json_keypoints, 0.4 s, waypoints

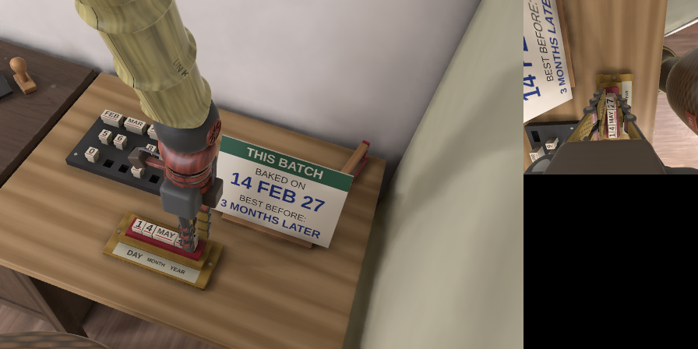R 382 -183 71, -1 0 -100, -93 37 1, 19. Camera -30 -222 785, 60 -10 -79, -5 -100 8
{"arm": {"points": [383.8, -184.1, 191.2, 400.4, -190.8, 70.9, 364.0, -176.2, 71.4]}}

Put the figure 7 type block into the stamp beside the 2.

{"arm": {"points": [383.6, -184.8, 188.8, 391.5, -188.0, 68.7, 372.6, -180.4, 69.0]}}
